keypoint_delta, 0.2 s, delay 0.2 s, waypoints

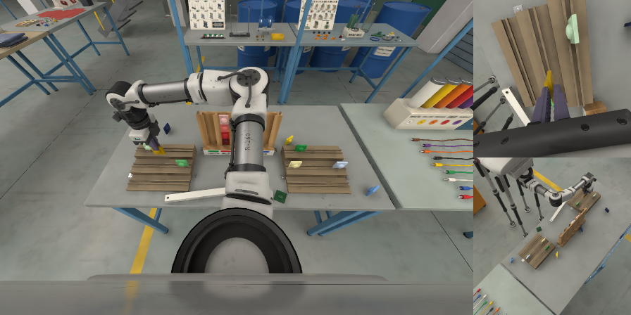R -323 488 404, 0 100 0, 1 0 100, 7. Base. Head 0 54. Camera 644, 0 81 58, 100 0 0

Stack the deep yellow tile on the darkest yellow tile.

R585446523501499506501499492 B500500500 E503499
